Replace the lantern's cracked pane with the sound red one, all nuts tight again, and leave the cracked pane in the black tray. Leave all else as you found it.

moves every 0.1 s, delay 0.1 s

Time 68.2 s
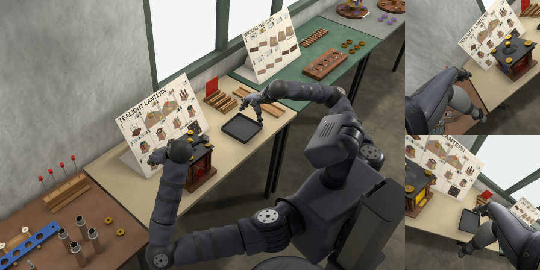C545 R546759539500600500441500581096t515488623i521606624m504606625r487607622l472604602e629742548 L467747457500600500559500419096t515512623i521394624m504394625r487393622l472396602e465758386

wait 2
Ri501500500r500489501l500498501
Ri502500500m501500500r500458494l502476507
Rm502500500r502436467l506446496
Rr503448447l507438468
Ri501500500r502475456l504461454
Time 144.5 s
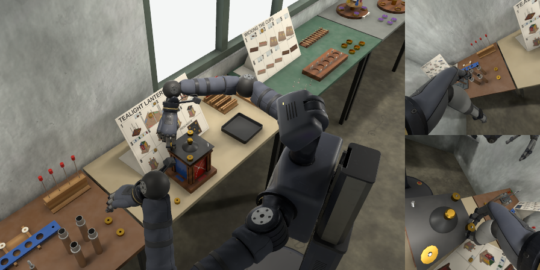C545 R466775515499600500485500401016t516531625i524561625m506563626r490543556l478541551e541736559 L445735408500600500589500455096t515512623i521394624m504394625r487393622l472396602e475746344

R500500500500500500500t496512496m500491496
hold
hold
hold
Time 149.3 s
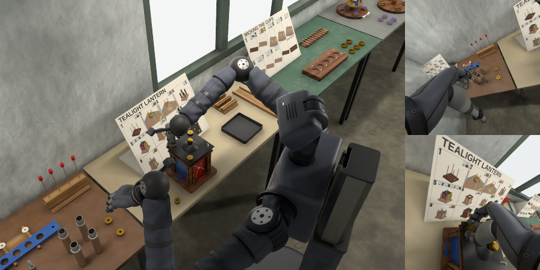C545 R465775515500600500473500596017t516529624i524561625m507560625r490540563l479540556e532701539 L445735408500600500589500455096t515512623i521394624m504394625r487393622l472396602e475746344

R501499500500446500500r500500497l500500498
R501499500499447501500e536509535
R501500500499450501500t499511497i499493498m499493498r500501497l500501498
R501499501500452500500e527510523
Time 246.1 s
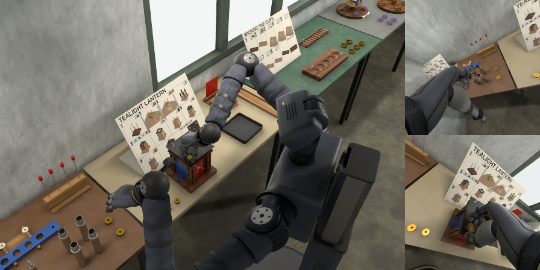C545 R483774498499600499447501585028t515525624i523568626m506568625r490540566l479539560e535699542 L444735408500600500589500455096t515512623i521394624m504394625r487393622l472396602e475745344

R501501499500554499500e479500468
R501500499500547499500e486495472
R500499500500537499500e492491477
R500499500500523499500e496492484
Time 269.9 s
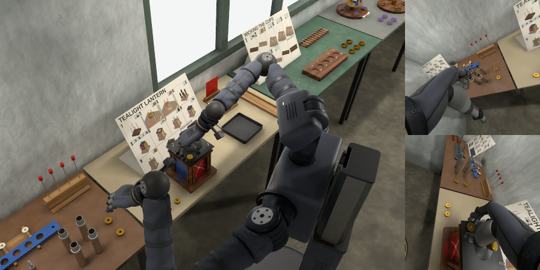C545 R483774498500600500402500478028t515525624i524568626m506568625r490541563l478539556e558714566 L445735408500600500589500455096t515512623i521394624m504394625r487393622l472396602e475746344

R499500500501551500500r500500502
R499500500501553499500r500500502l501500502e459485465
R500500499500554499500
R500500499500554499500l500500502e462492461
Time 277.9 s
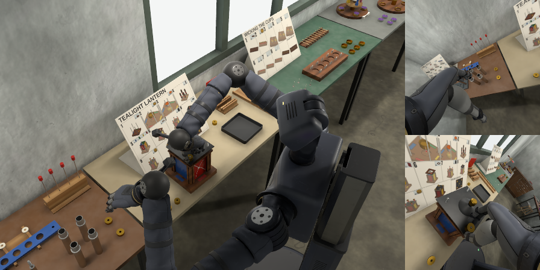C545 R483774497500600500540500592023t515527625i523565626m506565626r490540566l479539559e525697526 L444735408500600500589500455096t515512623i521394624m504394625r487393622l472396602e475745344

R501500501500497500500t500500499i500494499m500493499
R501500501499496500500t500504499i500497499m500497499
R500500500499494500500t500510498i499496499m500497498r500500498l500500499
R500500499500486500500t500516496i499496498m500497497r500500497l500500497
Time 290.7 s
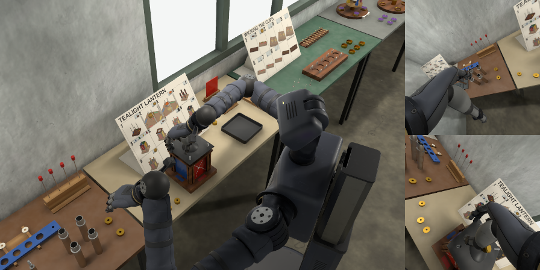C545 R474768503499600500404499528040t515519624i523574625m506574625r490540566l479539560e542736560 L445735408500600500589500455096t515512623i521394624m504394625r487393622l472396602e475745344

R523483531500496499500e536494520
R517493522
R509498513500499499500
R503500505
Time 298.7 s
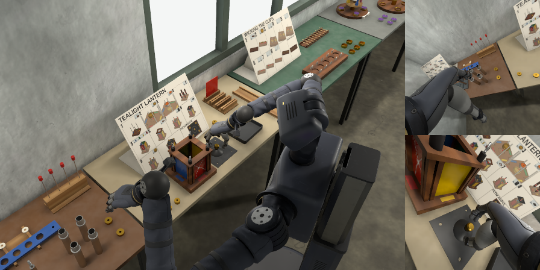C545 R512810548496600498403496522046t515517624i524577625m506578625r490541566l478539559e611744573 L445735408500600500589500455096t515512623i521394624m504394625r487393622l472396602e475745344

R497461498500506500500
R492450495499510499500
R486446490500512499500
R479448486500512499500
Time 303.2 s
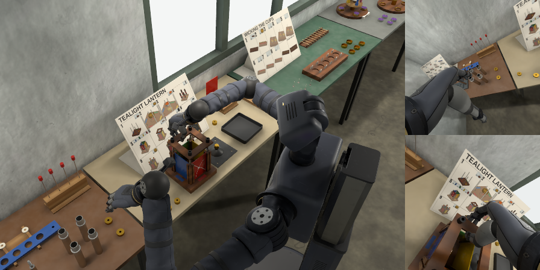C545 R471771522500600500428500570023t515527624i524565625m506565625r490542556l478542551e545739561 L445735408500600500589500455096t515512623i521394624m504394625r487393622l472396602e475746344

R500496500
R500494500
R500494500
hold
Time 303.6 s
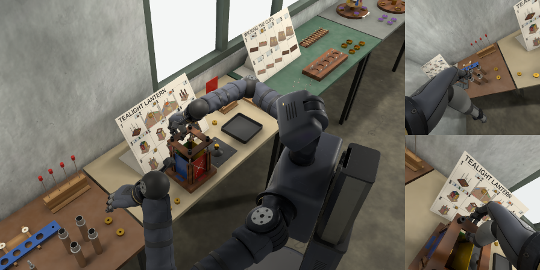C545 R471769522500600500428500570023t515527624i524565625m506565625r490542556l478542551e544738561 L445735408500600500589500455096t515512623i521394624m504394625r487393622l472396602e475746344

hold
hold
R504493505
R508487510
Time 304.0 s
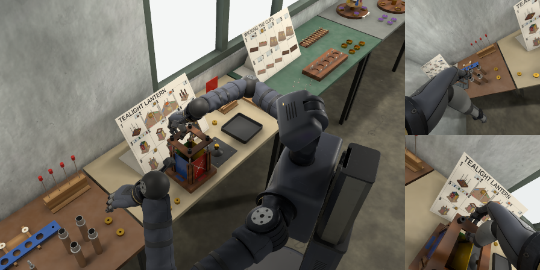C545 R471768522500600500428500570023t515527624i524565625m506565625r490542556l478542551e544738561 L444735408500600500589500455096t515512623i521394624m504394625r487393622l472396602e475746344

R514488519
R520494528
R524500534e536499519
R526504536
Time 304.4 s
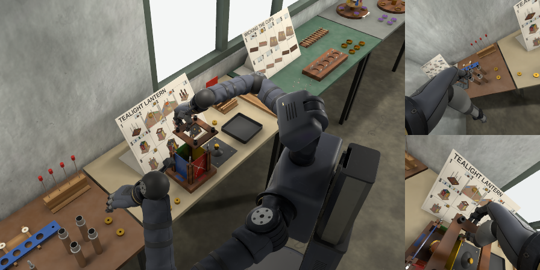C545 R478764531500600500428500570022t515527624i524565625m506565625r490542556l478542551e552737566 L444735408500600500589500455096t515512623i521394624m504394625r487393622l472396602e475746344

R526506536
R525507535
R525508535
R525510535
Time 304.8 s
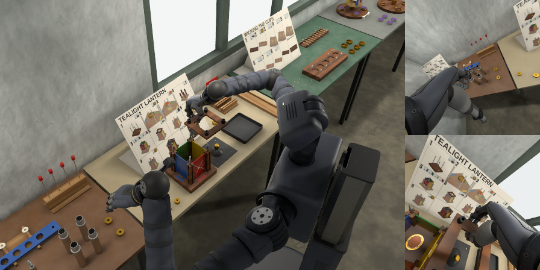C545 R489767547500600500428500570022t515528624i524565625m506565625r490542556l478542551e570738573 L445735408500600500589500455096t515512623i521394624m504394625r487393622l472396602e475746344

R525511536
R525511535e545498504
R525511535
R525512535500500499500
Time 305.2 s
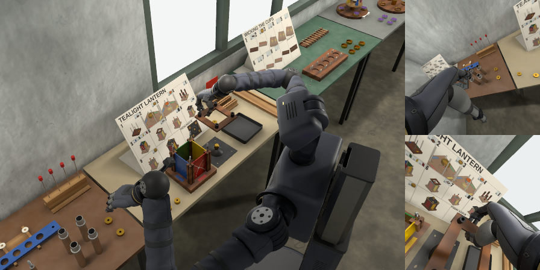C545 R499771560500600500428500570022t515528624i524565625m506565625r490542556l478542551e589739576 L445735408500600500589500455096t515512623i521394624m504394625r487393622l472396602e475745344

R525512535
R525512535
R525513534
R524513534
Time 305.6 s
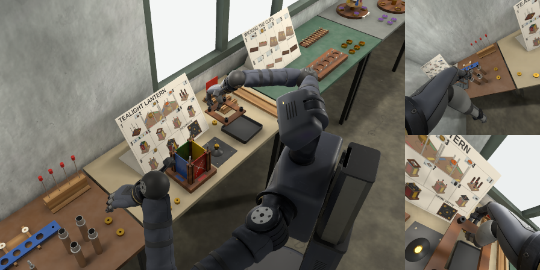C545 R511777577501600500428501570022t515528624i524565625m506565625r490542556l478542551e606738575 L444735408500600500589500455096t515512623i521394624m504394625r487393622l472396602e475745344

R524513534500499500500
R525514534
R525514534
R524514535
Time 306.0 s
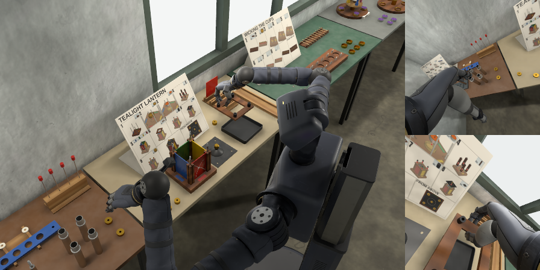C545 R522784592501600500427501569022t515528624i524565625m506565625r490542556l478542551e619736571 L445735408500600500589500455096t515512623i521394624m504394625r487393622l472396602e475745344

R524515534
R524515534
R524515534
R524515534
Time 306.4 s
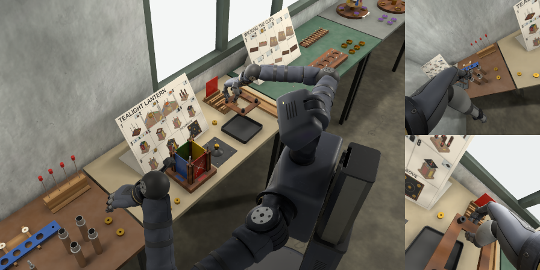C545 R532790607501600500427501569022t515528624i524565625m506565625r490542556l478542551e626734569 L445735408500600500589500455096t515512623i521394624m504394625r487393622l472396602e475745344

R525516533
R524516533
R524516533500500499500
R524517533
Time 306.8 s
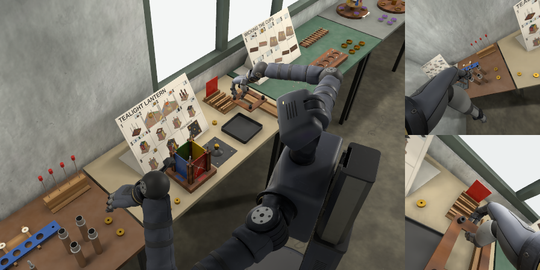C545 R542797622501600499427501569022t515528624i524565625m506565625r490542556l478542551e629733567 L445735408500600500589500455096t515512623i521394624m504394625r487393622l472396602e475745344

R523518533
R523518533
R522518531
R520517528
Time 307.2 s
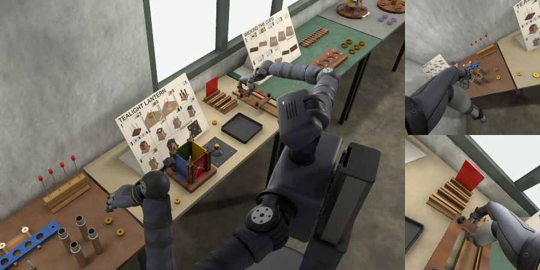C545 R553805636502600499427502569022t515527624i524565625m506565625r490542556l478542551e627734568 L445735408500600500589500455096t515512623i521394624m504394625r487393622l472396602e475745344

R515516521
R511513515
R506507508
R502502502
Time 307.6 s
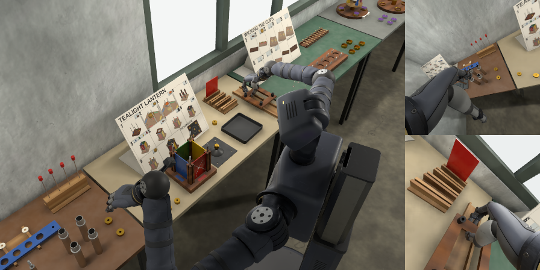C545 R559812644502600499427502569022t515527624i524565625m506565625r490542556l478542551e623737570 L445735408500600500589500455096t515512623i521394624m504394625r487393622l472396602e475745344

hold
hold
hold
hold
R501504499
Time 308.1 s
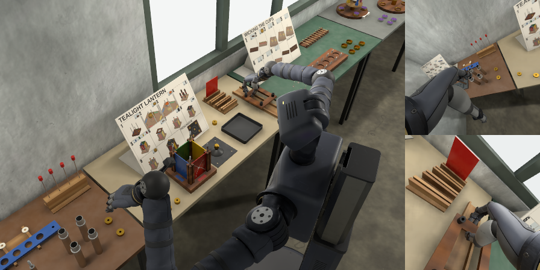C545 R559812644502600499427502569022t515528624i524565625m506565625r490542556l478542551e623737570 L445735408500600500589500455096t515512623i521394624m504394625r487393622l472396602e475745344

R501509498
R500509499
R500505500
R500502500
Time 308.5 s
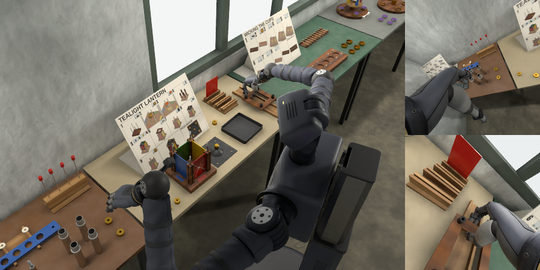C545 R559815644502600499427502569022t515528624i524565625m506565625r490542556l478542551e622738570 L445735408500600500589500455096t515512623i521394624m504394625r487393622l472396602e475745344

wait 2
Rt502519495i499490497m500491497r500501500
Rt500507499i500496499m500497499
Rt500499500i500501500m500501500r500499500
Rr500499500
R500499500
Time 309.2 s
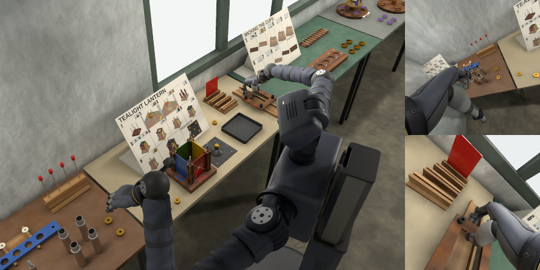C545 R559815644502600499427502569025t515526624i524565625m506566625r490542556l478542551e622738570 L445735408500600500589500455096t515512623i521394624m504394625r487393622l472396602e475745344

R500495500
R500488500
R500477498
R498468494
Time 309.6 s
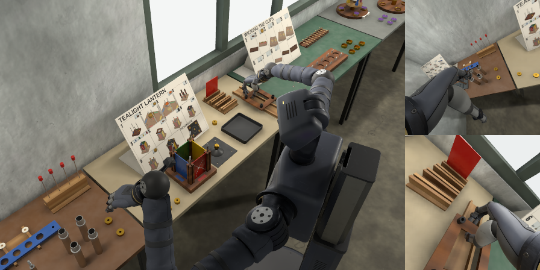C545 R559813644502600499428502569027t515525624i524566625m506567625r490541556l478542551e623737570 L445735408500600500589500455096t515512623i521394624m504394625r487393622l472396602e475745344

R492467482
R484471468r500500503l500499501e517492493
R478474457i500501500m500501500r500499504l500498505e517493492
R476476451r500499507l500499504e516495493
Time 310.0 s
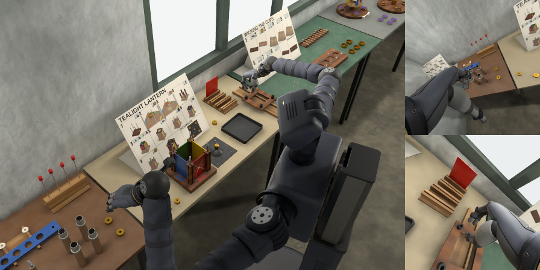C545 R555800637502600500427502569025t515526624i524566625m506566625r490541557l478541551e629733567 L445735408500600500589500455096t515512623i521394624m504394625r487393622l472396602e475745344

R475478449l500499503
R475480448r500500504l500500502
R474483447r500500502
R474483447r500500502l501500502
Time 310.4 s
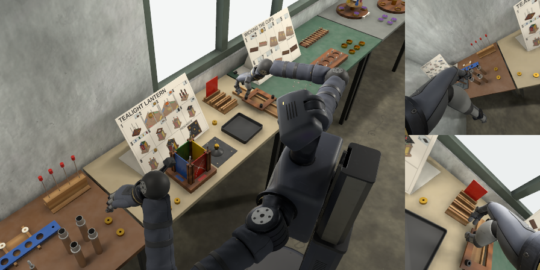C545 R545790615502600500428501569026t515526624i524567625m506567625r490540563l478540556e634731564 L445734408500600500589500455096t515512623i521394624m504394625r487393622l472396602e475745344

R474483447499500501500r500500502
R474484447l501500502
R473485446
R473485446l500500502
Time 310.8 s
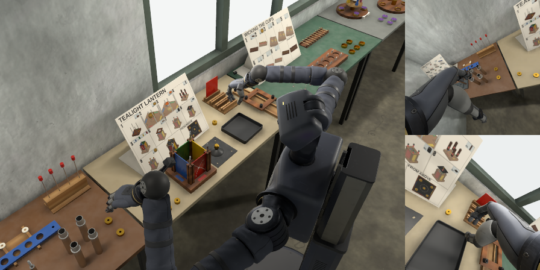C545 R533783592501600500428501569026t515526624i524567625m506567625r490540566l479540558e631732566 L445735408500600500589500455096t515512623i521394624m504394625r487393622l472396602e475745344

R473486447
R474487447l500499501
R474487446500500500500
R473487446e443508513
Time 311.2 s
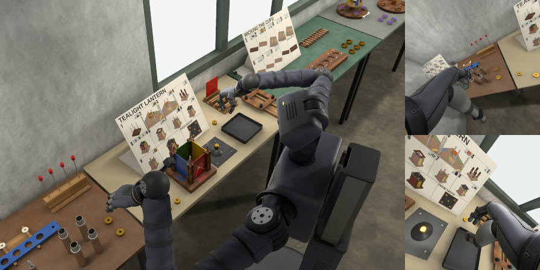C545 R522777569501600500428501569026t515526624i524567625m506567625r490540566l479539560e618736572 L445735408500600500589500455096t515512623i521394624m504394625r487393622l472396602e475745344

R473488446e436505509
R473488446e431504504
R474489445e429503499
R474490445e427498492
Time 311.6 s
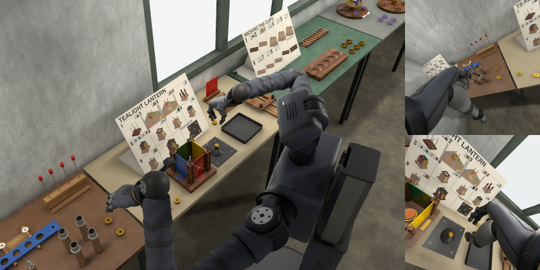C545 R510771545500600500428500569026t515526624i524567625m506567625r490540566l479539560e591739576 L445735408500600500589500455096t515512623i521394624m504394625r487393622l472396602e475745344

R473492445e429484486
R472493445500501500500e434468480
R474495447e442460475
R477498451e452461473
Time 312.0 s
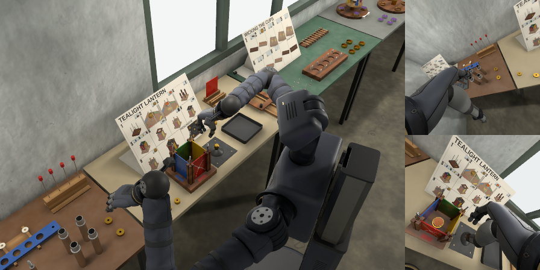C545 R498767521500600500428500570026t515526624i524567625m506567625r490540566l479539560e561733570 L444735408500600500589500455096t515512623i521394624m504394625r487393622l472396602e475745344

R483503463e465471475
R488507476e478482482
R494506488e490492492
Re497497497
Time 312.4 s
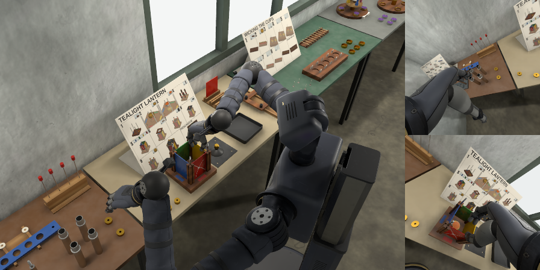C545 R490769505501600500429500570026t515526624i524567625m506567625r490540566l479539560e544720560 L444735408500600500589500455096t515512623i521394624m504394625r487393622l472396602e475745344

hold
hold
R500511500t500503500i500497500m500497500
R500522500t500504500i500496500m500496500
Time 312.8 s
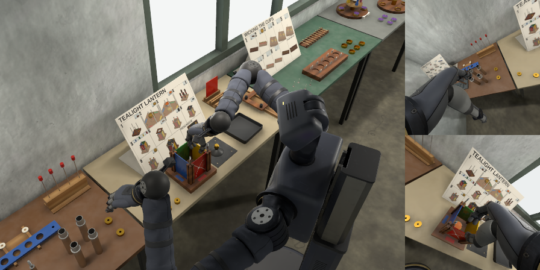C545 R490769504500600500428500570026t515526624i524567625m506567625r490540566l479539560e544719559 L445735408500600500589500455096t515512623i521394624m504394625r487393622l472396602e475745344

R500530500
R500533500t500503500i500496500m500496500
R501530500t500503500i500496500m500496500
R501525500i500496500m500496500
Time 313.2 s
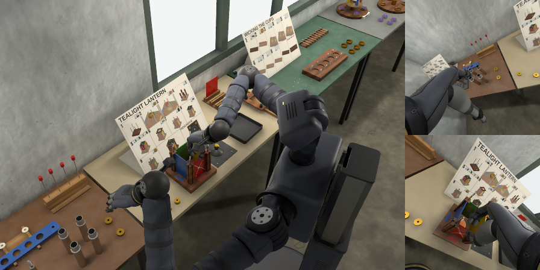C545 R490781504500600500428500570018t515530624i524563625m506563625r490540566l479539560e542726559 L445735408500600500589500455096t515512623i521394624m504394625r487393622l472396602e475745344

R501515500t500503500i500496500m500496500
Rt500503500i500496500m500496500
R500500500i500496500m500496500
Rt500503500i500495500m500496500e500497500
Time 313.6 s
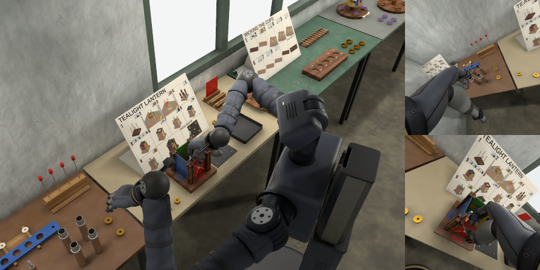C545 R490788504500600500428500570009t515534624i524558625m506558625r490540566l479539560e542730559 L444735408500600500589500455096t515512623i521394624m504394625r487393622l472396602e475745344

Rt499503500i500495500m500496500
Rt499503500i500495500m500496500
Rt500503500i500499500m500496500
Rt500504500m500501500
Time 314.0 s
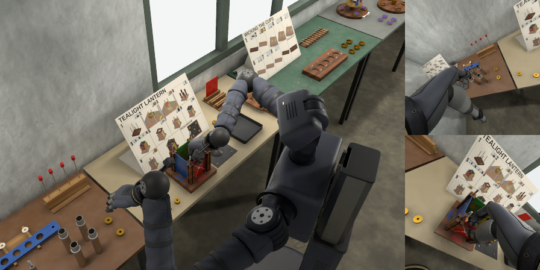C545 R490788504500600500428500570002t515537624i524553626m506554625r490540566l479539560e542729559 L444735408500600500589500455096t515512623i521394624m504394625r487393622l472396602e475745344

Rt501503499i499496499m500498499
Rt501511496i498492497m500494497r500500498l500501498
Rt502517492i497488495m499490494r500500497l501500497
Rt502519492i497488495m499490494l501501497
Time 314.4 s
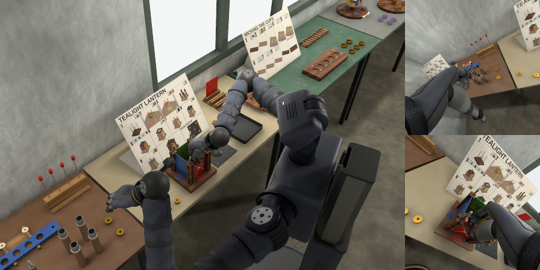C545 R490788504500600500428500570000t515538624i524553626m506553625r490540566l479539559e542729559 L445735408500600500589500455096t515512623i521394624m504394625r487393622l472396602e475745344

Rm499490495r500500497l501501497
Rm500491496r500500497
Rl500500498
Rr500500497l500500498
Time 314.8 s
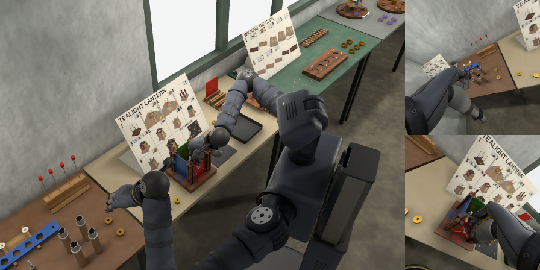C545 R490788504500600500428500570000t515539623i524552625m506552625r490540561l479540555e542729559 L444735408500600500589500455096t515512623i521394624m504394625r487393622l472396602e475745344

R501496499
R500492499r500501497l500501498
R500484499
R501476500
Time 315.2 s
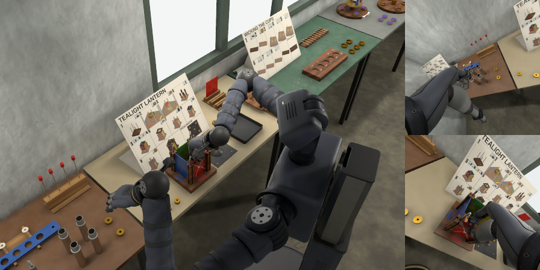C545 R490786504500600500428500570000t515539624i524552626m507552625r490541558l479541553e542729559 L444735408500600500589500455096t515512623i521394624m504394625r487393622l472396602e475745344

R501471500r500501498l500501498
R501468500e503480498
R500466500e505475499
R500465500r499502499e507468497
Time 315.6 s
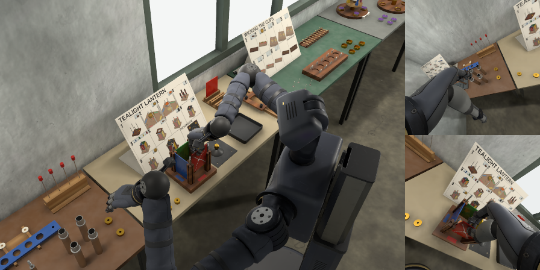C545 R490773504500600500428500570000t515539624i524551625m507552625r490542556l478542551e543722559 L444735408500600500589500455096t515512623i521394624m504394625r487393622l472396602e475745344

R500466499e507470497
R500466499e507476497
R500466500e509473496
R500467500e510472495
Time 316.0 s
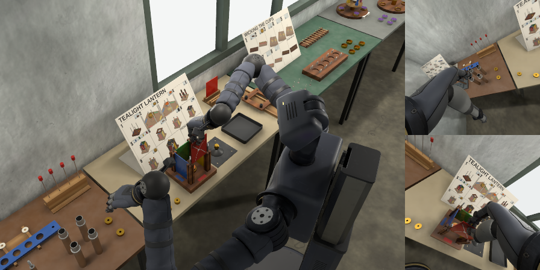C545 R490758504500600500428500570000t515539624i524551625m507552625r490543556l478542551e546710558 L445735408500600500589500455096t515512623i521394624m504394625r487393622l472396602e475745344

R500469500e509479497
R501474500e506487497
R500484501
hold
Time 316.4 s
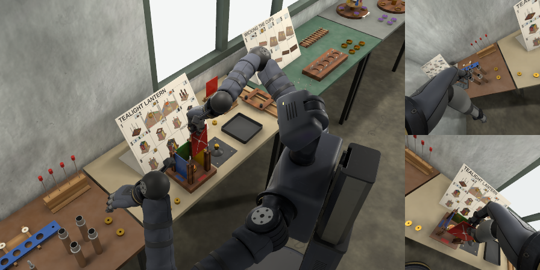C545 R490746504500600500428500570000t515539624i524551625m507552625r490543556l478542551e549701556 L445735408500600500589500455096t515512623i521394624m504394625r487393622l472396602e475745344

R500499500
hold
hold
hold
R505494507499500499500
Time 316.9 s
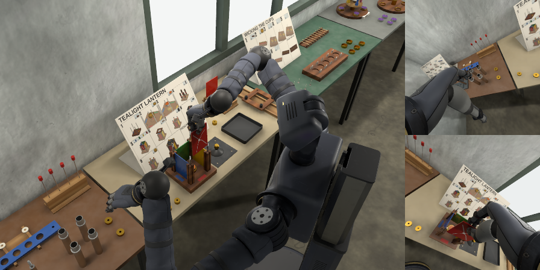C545 R490745504500600500428500570000t515539624i524551625m507552625r490543556l478542551e550700556 L445735408500600500589500455096t515512623i521394624m504394625r487393622l472396602e475745344

R510489517498500498500
R518492530498500497500i497490496m498490494
R525499540497500496500
R530505547496499495500e550518528
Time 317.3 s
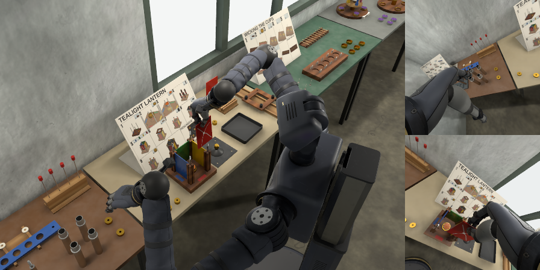C545 R496743513504600497429505570000t515539624i525551625m506552625r490543556l478542551e557702561 L444735408500600500589500455096t515512623i521394624m504394625r487393622l472396602e475745344

R531509550496499495500e554521525
R531513549496500494500e554525522
R531515548496500494500e552527516
R530517548496500494500e551527511
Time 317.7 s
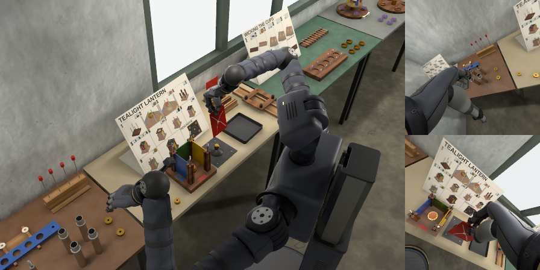C545 R509747534512599491429515569000t515539624i525551625m505552625r490543556l478542551e579711572 L445735408500600500589500455096t515512623i521394624m504394625r487393622l472396602e475745344

R529519548496500495500e550526506
R529522547497500495500e546525502
R529524546497499494500e541521498
R528526544496499494500
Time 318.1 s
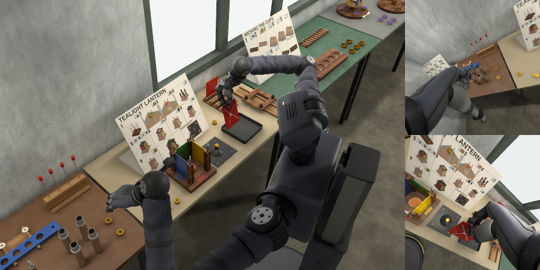C545 R523756554519597485430524567000t515539624i525551625m505552625r490543556l478542551e601723575 L445735408500600500589500455096t515512623i521394624m504394625r487393622l472396602e475745344

R527528544496500495500
R526532542496500495500
R525536539497500494500
R521540533497500495500
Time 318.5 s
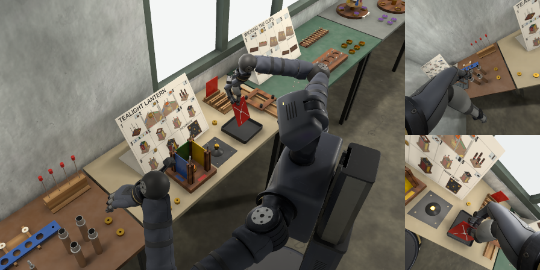C545 R534769573527594478432535565000t515539624i525551625m505552625r490543556l478542551e616731572 L445735408500600500589500455096t515512623i521394624m504394625r487393622l472396602e475745344

R516540527497500496500
R510535517498500496500
R505527508499500497500
R501515502
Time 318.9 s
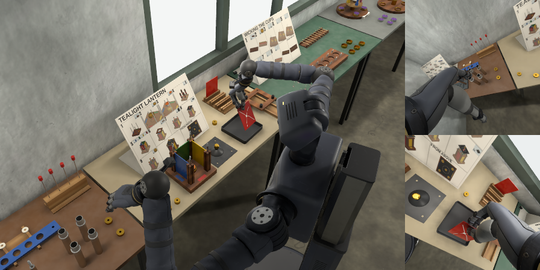C545 R541785582534591474435542563000t515539624i525551625m505552625r490543556l478542551e621734571 L445735408500600500589500455096t515512623i521394624m504394625r487393622l472396602e475745344

R500504500500500500500
R500500499
hold
hold
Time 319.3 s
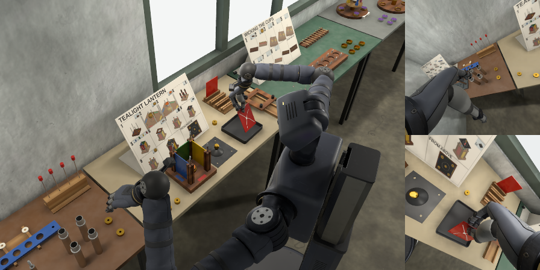C545 R541788583534590474435542563000t515539624i525551625m505552625r490543556l478542551e621734571 L445735408500600500589500455096t515512623i521394624m504394625r487393622l472396602e475745344

hold
R502507499499500500500
R505515497498500500500
R506518497498500500500
